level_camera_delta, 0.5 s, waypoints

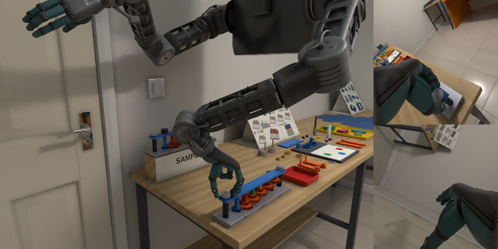R -322 -84 663, -87 44 21, -16 15 -97, 96, tips 15 -12 123, 21 106 124, 4 106 125, -13 107 122. L 103 358 672, 0 100 1, -97 0 -23, 35, tips 16 -21 124, 24 -72 125, 6 -72 125, -10 -40 64. Base. Camera 451, 0 23 97, 100 2 0

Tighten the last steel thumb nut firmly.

R500500500 L500497501500500500498t499499500i500500500m500501500r500500502 B500500500
